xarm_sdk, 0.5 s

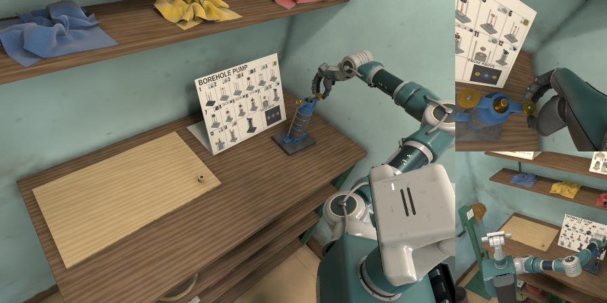R 91 -762 237, 0 -1 -100, 39 -92 1, 22, tips 2 29 122, 25 64 124, 6 68 125, -9 40 58, -22 40 53. Base. Camera 340 259 886, 4 -69 -72, -98 -18 12
arm.set_servo_cartesian([91.0, -761.8, 237.1, 179.6, 0.3, 23.1])
arm.set_gripper_position(197)
arm.move_thumb(2.2, 28.7, 122.0)
arm.move_index(25.0, 63.6, 124.3)
arm.move_middle(5.5, 68.1, 125.5)
arm.move_ring(-9.3, 39.9, 58.5)
arm.move_little(-21.7, 39.9, 52.9)
base.move(0.0, 0.0, 0.0)

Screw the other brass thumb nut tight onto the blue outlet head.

arm.set_servo_cartesian([89.6, -762.5, 236.9, 179.7, 0.2, 23.0])
arm.set_gripper_position(44)
arm.move_thumb(14.9, 58.5, 112.4)
arm.move_index(21.9, 51.9, 120.5)
arm.move_middle(5.8, 52.3, 119.6)
arm.move_ring(-10.1, 39.8, 62.8)
arm.move_little(-21.0, 38.9, 58.2)
